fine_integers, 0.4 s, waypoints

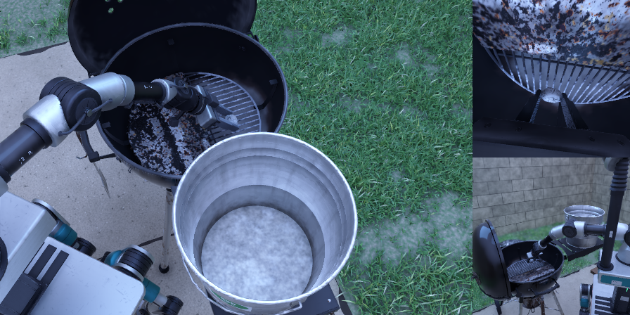R 259 738 623, 43 44 -79, -72 70 0, 50. Camera 625 -29 1858, -21 46 -87, 91 42 1
25924,73827,62330,-9767,23170,3382,5018

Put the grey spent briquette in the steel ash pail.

26563,69134,79561,-9810,24067,3501,3970
